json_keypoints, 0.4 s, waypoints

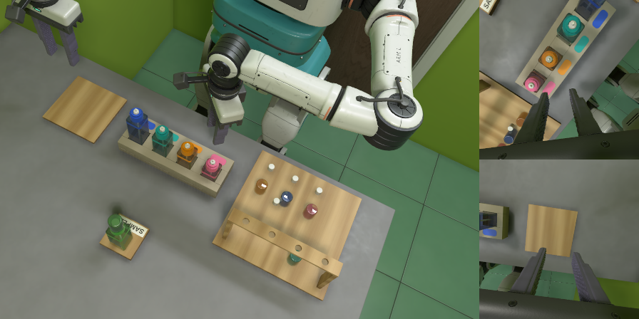R 433 -324 188, 0 0 -100, 6 -100 0, 47. L 385 49 137, 1 -1 -100, -67 -74 0, 37. Base. Camera 869 256 1008, -46 -13 -88, -49 86 13
{"right": {"points": [433.1, -324.3, 307.9, 430.8, -290.8, 187.9, 434.9, -357.4, 187.8]}, "left": {"points": [384.6, 50.3, 256.8, 366.2, 28.0, 137.0, 404.4, 70.1, 136.7]}, "base": [0.0, 0.0, 0.000]}

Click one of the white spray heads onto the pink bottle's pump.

{"right": {"points": [433.1, -324.4, 307.7, 430.9, -290.8, 187.8, 435.3, -357.4, 187.6]}, "left": {"points": [354.5, 130.8, 209.9, 339.1, 113.1, 89.8, 371.2, 148.6, 90.0]}, "base": [-0.1, 0.0, 0.000]}
